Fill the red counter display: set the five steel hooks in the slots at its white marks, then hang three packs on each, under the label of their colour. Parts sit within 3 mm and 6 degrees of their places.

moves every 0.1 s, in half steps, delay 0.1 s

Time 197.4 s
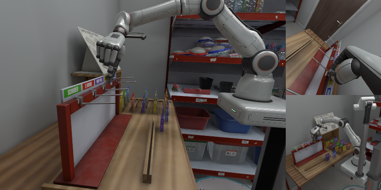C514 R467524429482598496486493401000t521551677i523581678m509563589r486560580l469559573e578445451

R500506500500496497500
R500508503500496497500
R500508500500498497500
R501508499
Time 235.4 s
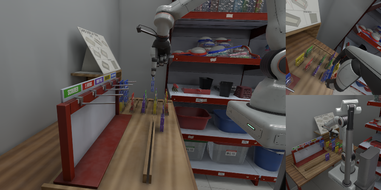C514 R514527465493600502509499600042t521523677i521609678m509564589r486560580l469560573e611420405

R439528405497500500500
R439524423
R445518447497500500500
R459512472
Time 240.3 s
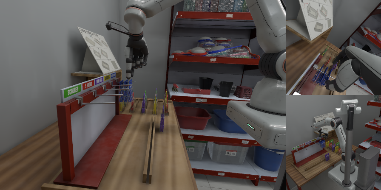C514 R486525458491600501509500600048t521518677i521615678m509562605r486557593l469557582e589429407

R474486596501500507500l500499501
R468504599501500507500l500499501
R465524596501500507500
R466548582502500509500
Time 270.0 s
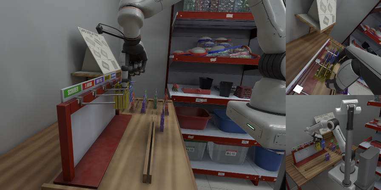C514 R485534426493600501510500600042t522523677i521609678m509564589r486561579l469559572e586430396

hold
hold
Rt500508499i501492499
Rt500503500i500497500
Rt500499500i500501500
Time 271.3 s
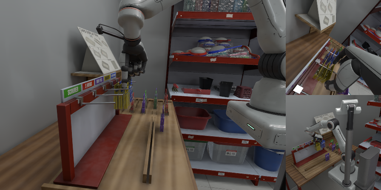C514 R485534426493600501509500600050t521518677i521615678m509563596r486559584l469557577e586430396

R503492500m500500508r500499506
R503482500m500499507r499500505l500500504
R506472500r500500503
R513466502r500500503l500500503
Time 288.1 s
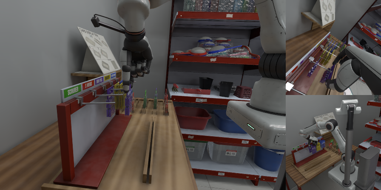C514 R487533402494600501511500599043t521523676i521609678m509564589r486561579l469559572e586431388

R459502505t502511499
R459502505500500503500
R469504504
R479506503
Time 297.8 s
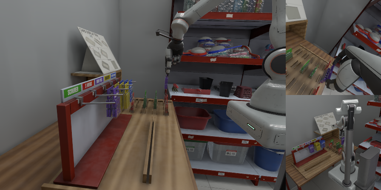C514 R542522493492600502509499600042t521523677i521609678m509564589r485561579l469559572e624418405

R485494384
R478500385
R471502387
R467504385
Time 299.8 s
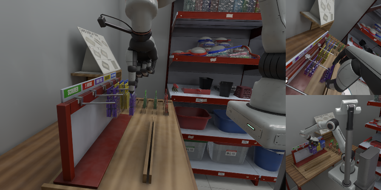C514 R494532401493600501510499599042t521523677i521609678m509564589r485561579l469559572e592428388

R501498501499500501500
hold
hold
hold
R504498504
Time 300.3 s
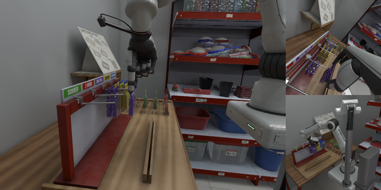C514 R494532401493600501510500599042t521523677i521609678m509564589r485561579l469559572e592428389

hold
R504498504
R503498503
hold
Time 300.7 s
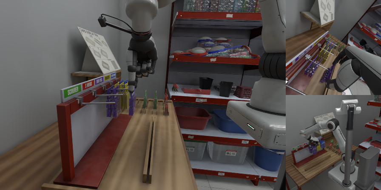C514 R494532401493600501510500599042t521523677i521609678m509564589r485561579l469559572e592427389

hold
R497498503
R490500504
R481500503500498500500
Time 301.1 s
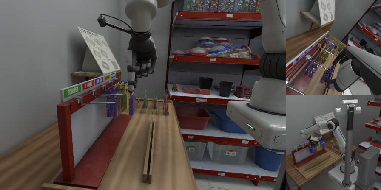C514 R492532402493600501510500600042t521523677i521609678m509564589r485561579l469559572e591428389

R477500504
R471500504
R469504504
R473506503
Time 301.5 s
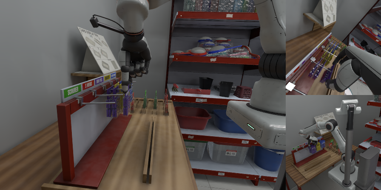C514 R486533402493600501509500600042t521523677i521609678m509564589r485561579l469559572e586431388

R481506503
R491504502
R497504503t502511499
hold
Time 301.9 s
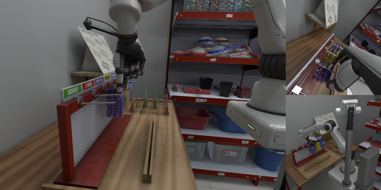C514 R483534402493600501509500600042t521523677i521609678m509564589r485561579l469559572e583433388

hold
R503498500
hold
Rt501508499i501492499
Rt500503500i500497500
Rt500499500i500501500
Rt500498500i500501500
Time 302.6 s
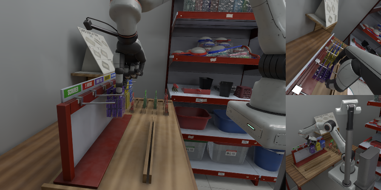C514 R483534402493600501509500600043t522522677i521610678m509564589r485561579l469559572e583433388

Rt500498500i500502500
Rt500498500i500502500
Rt500497500i500504500
Ri500503500m500499504r500499502l500499502
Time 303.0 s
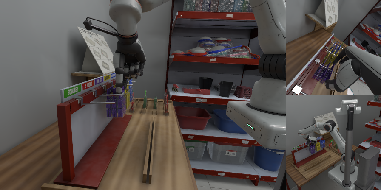C514 R483534402493600501509500600047t522520677i521612678m509564589r485561579l469559572e583433388

Rt499499500m500498509r500500505l501497507
Rm500498510r500499506
Rm500500508r500500505
R501492501l501500502
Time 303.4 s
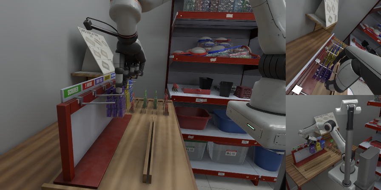C514 R483534402493600501509500600048t521518677i521614678m509561598r485560585l469557579e583433388

R503482503m500500501r500499502l501500502
R505470506m500500502r500499502l501500502
R512464513m500500503r500500503l500500502
R527468533m500500504r500500503l500500502
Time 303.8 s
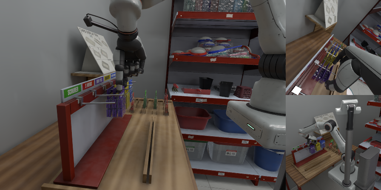C514 R484529404493600501509500600049t521518677i521614678m509562602r486559589l469556581e586431389

R541474555r500500503l500500502
R554482575m500500502r500499502l501500502
R563492586r500499502l501499502
R569502592
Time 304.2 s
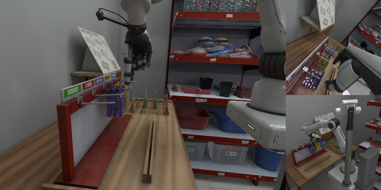C514 R493526416493600500509500600049t521518677i521614678m509562605r486559591l469556584e597425395

R570506590r500499501
R571510592r500499501
R571514592r500499501
R569520592r500499501
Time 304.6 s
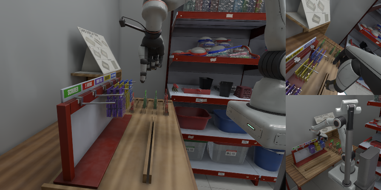C514 R508528436493600500509501600049t521518677i521614678m509562605r486558593l470555585e609420400

R567522590
R567524587
R567528587
R567532587
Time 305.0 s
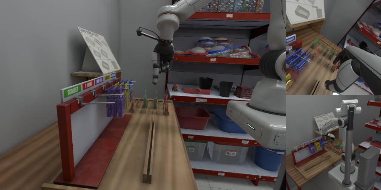C514 R523533456493600500509501600049t521518677i521614678m509562605r486557594l470555585e617418403

R566538589501502499500
R562542584
R559546578
R550548565
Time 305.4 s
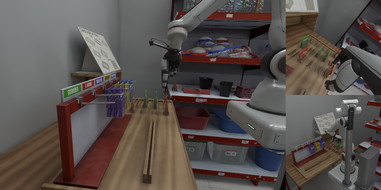C514 R538544477493600499509502600049t521518677i521614678m509562605r486557594l470555585e618419406

R537548547
R521536527
R509522510
R501510501503500500500
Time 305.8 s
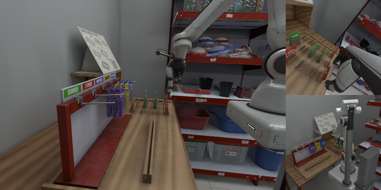C514 R543551484493600500509501600049t521518677i521614678m509562605r486557594l470555585e615420410

hold
hold
hold
hold
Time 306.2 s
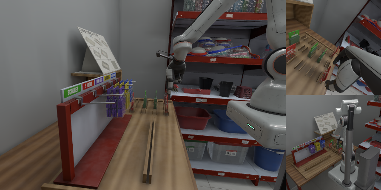C514 R543552484493600501509500600049t521518677i521614678m509562605r486557594l470555585e614420410

hold
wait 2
R497510500
R497520500
R497530500
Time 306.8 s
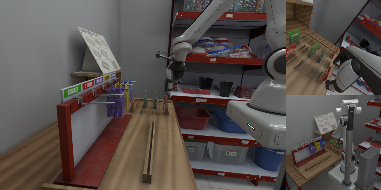C514 R543555484493600500509500600049t521518677i521614678m509562605r486557594l470555585e612420411

R497532500
R500530500
R500520500
R501510499
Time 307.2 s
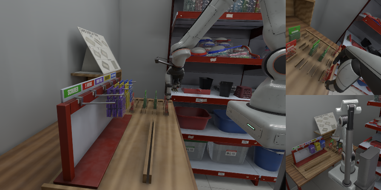C514 R542561484493600500509500600049t521518677i521614678m509562605r486557594l470555585e608422414

hold
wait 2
Rt500505500i500495500
hold
Rt500505500i500495500
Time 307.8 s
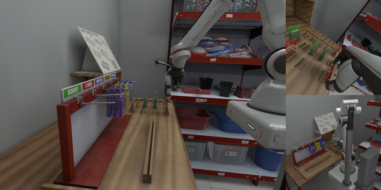C514 R542561484493600501509500600045t521520677i521612678m509562605r486557594l470555585e608422414

Rt500499500i500499500
Rt500503499i500495499m500500499r500500499l500500499
Rt501507499i501492499m500500496r500500496l501501497
Rt501511499i501490499m500499495l501501496
Rm500500495r500500496l501501496
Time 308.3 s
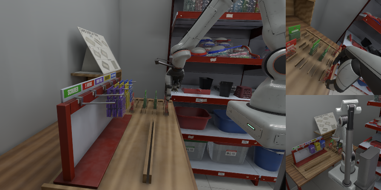C514 R542561484493600501509500600042t522522676i521609678m509562602r486557591l470556582e608422414

Rt500511499i501490499m500500495r500500496l501501496
Rm500500496r500500496
R500494500m500500496r500501496l501501497
R500484500i501489499m500500496r500501496l500501497
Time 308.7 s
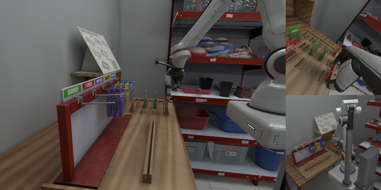C514 R542561484493600501509500600041t521523676i521609678m509562596r486557586l470557578e608422414

R500472497
R498458491m500500496r500501496l500501497
R491454475
R484456452m500501497r499501497l500501497
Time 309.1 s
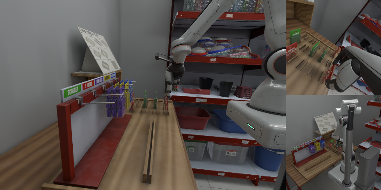C514 R541553482493600501509500600041t521523676i521609678m509562591r486558582l470558574e613420410

R476462428
R467468409m500502498r499502498
R462474397
R458476393
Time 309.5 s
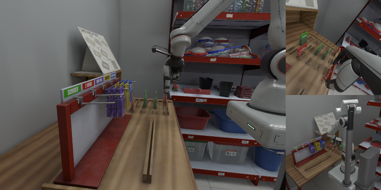C514 R534546463493600502509499600042t521523676i521609678m509564589r485560580l469559572e617418403

R458478390
R458480390
R458484390497500500500
R458484390
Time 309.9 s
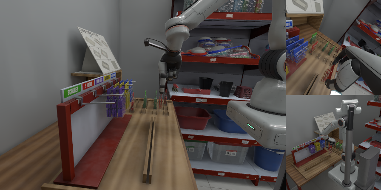C514 R525541439492600502510498600042t521523676i521609678m509564589r485560579l469559572e615419399

R456484391
R456484391
R456486391
R456486394
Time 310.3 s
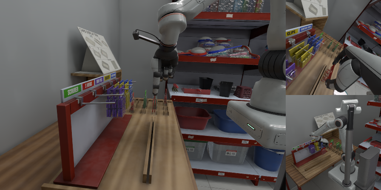C514 R515537415493600502510499600042t521523676i521609678m509564589r485560579l469559572e608421394

R453486394
R452486395497500500500
R450488397
R447488399
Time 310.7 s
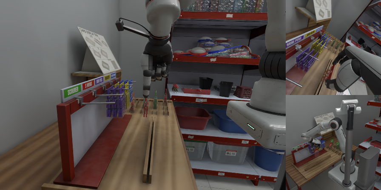C514 R503534389493600502510499599042t521523676i521609678m509564589r485560579l469559572e598425386

R446490416
R447492438
R457494464
R470496484
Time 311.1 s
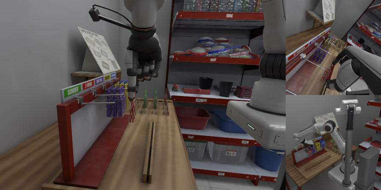C514 R494532377494600502510499599042t521523676i521609678m509564589r485560579l469559572e588432379

R485498498497500503500
hold
hold
R501498501
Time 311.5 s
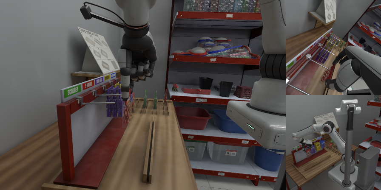C514 R491532376493600501510500599042t521523676i521609678m509564589r485560579l469559572e586433379

Rt502511499r500501500
R498498504
R494498505500502500500
R487498506
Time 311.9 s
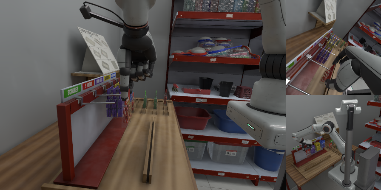C514 R490532376493600501511500599043t522523677i521609678m509564589r486561580l469559572e586433379

R478498506499502501500
R473500506
R466502507
R459502505
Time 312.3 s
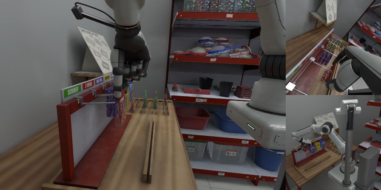C514 R484533377493600500512501599043t522523677i521609678m509564589r486561580l469559572e581437378

R454502506
R454504506
R453504507
R461504505
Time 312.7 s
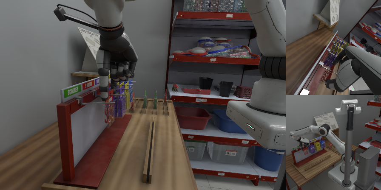C514 R473534378493600500512500599043t522523677i521609678m509564589r486561580l469559572e573444377

R471506504
R484506503
R494504503
hold
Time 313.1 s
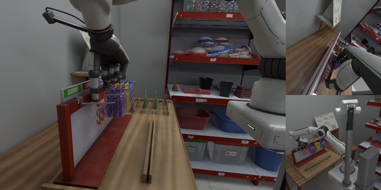C514 R468535378493600500512500599043t522523677i521609678m509564589r486561580l469559572e569448377

R501498501
Rt500511499
hold
hold
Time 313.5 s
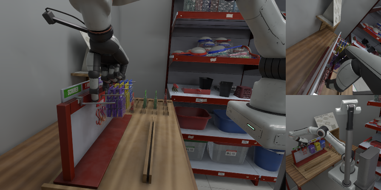C514 R468535378492600500512501599042t522523677i521609678m509564589r486561580l469559572e569448377

hold
hold
R505498503
hold
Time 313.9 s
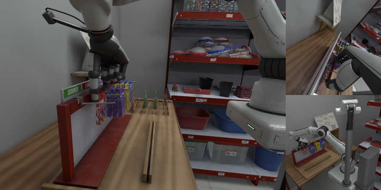C514 R469535378492600500512501599042t522523677i521609678m509564589r486561580l469559572e569448377

R503496503
hold
hold
Rt500508499i501492499
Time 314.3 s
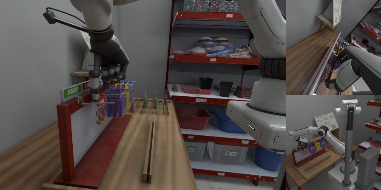C514 R468535379492600500512501599042t522523677i521609678m509564589r486561580l469559572e569447377

Rt500503500i500497500
Rt500499500i500501500
Rt500499500i500501500
Rt500498500i500502500
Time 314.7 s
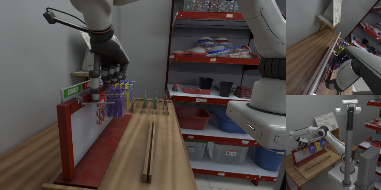C514 R468535379492600500512501599045t522521677i521611678m509564589r486561580l469559572e569447377

Rt500498500i500502500
Rt500496500i500504500
Rt500497500i500503500m500499503r500499502l500499502
Rt500499500m500499508l500498505
Rm500499508r500497509l500498504
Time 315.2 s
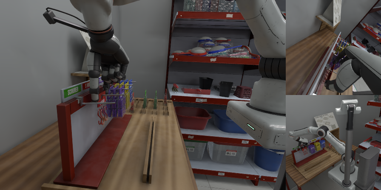C514 R468535379492600500512501599050t522518677i521614678m509563591r486560581l469559573e569447377

Rm500500509r500498506l501498507
R503490503m500500508r500499504l501500505
R503480503m500499507r500500503l501500504
R504466510l501500502
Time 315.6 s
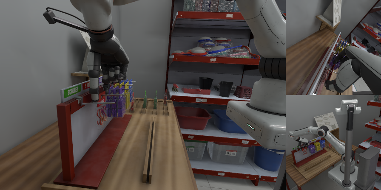C514 R468534379492600500511501599049t522518677i521614678m509563602r486558588l469557581e570447377

R506456522r500500503l500500502
R510450547m500500501r500500503l500500502
R516452572r500500503l500500502
R519456593r500500503l501499501
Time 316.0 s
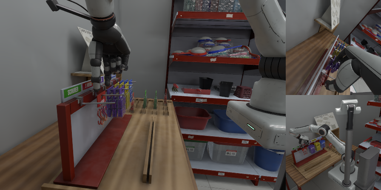C514 R470525386492600500511501599049t522518677i521614678m509562605r486558591l469557583e574441382

R521462607l501499501
R522470615501500499500
R524476613
R523482616
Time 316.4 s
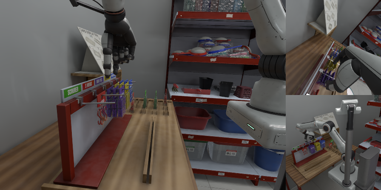C514 R474518409493600500511501599049t522518677i521614678m509562605r486558594l470556584e581434392

R523488616
R523496616
R525502617
R523510616
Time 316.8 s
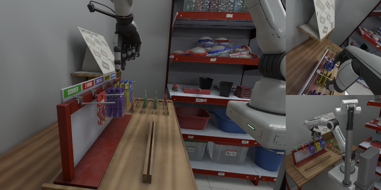C514 R479516435493600500511501599049t522518677i521614678m509562605r486558594l470556584e586430400

R523516616501498501500
R522524612
R522530609
R521542605
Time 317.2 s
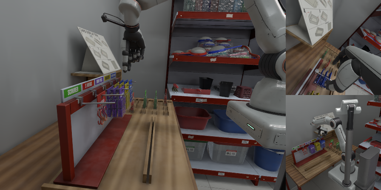C514 R484521460493600499510501600049t522518677i521614678m509562605r486558594l470556584e587430409

R521554605
R519568593
R516578577503500500500
R514586557
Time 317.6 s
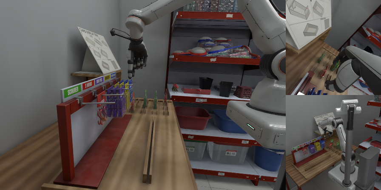C514 R488536484493600499510501600049t522518677i521614678m509562605r486558594l470556584e583434417

R511588539
R506566519
R503540506
R501516499
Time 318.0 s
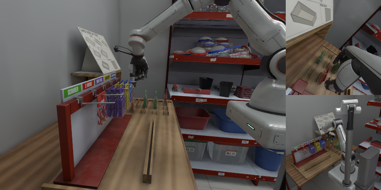C514 R489550490493600500510501600049t522518677i521614678m509562605r486558594l470556584e579439421

R501504499
hold
hold
R501498499
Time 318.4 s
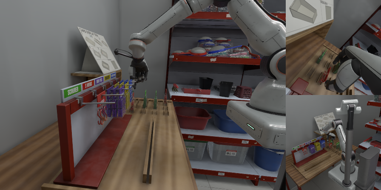C514 R489551490493600501510500600049t522518677i521614678m509562605r486558594l470556584e579439421

hold
R500498497
R502498496
hold
R501498499
